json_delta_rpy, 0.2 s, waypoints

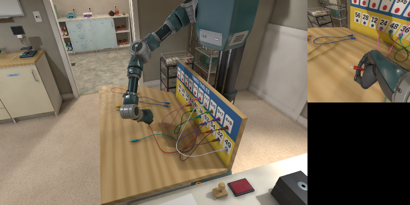R 413 -130 39, -4 -47 -88, -100 10 -1, 1, tips 17 34 106, 19 56 108, 6 45 62, -10 43 56, -22 42 51. Base. Camera 771 601 689, -43 -72 -55, -85 53 -4

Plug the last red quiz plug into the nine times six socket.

{"arm": {"position": {"x": -27.1, "y": 11.5, "z": 28.0}, "rotation": {"roll": -0.5, "pitch": 0.3, "yaw": -13.2}, "grip": 0.00, "thumb": {"thumb_x": 1.0, "thumb_y": 6.5, "thumb_z": -2.5}, "index": {"index_x": 1.6, "index_y": -6.5, "index_z": -3.5}, "middle": {"middle_x": 0.0, "middle_y": -0.2, "middle_z": -0.2}, "little": {"little_x": 0.5, "little_y": 0.0, "little_z": 0.3}}, "base": {"forward": -0.2, "left": 0.0, "turn_left": 0.0}}
